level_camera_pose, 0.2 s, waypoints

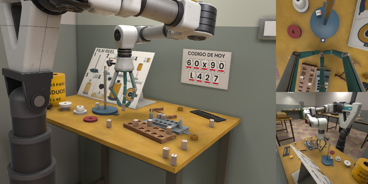R -52 303 1073, 0 100 0, 89 0 46, 15, tips 0 -15 199, 10 6 199, -12 8 199. Base. Camera 1162, 1 23 97, 100 -3 0
R487576518500600500589500546015t500500500i500500500m500500500 B500500500

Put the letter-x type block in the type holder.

R490567516500600500595500531000t500502499m502498500
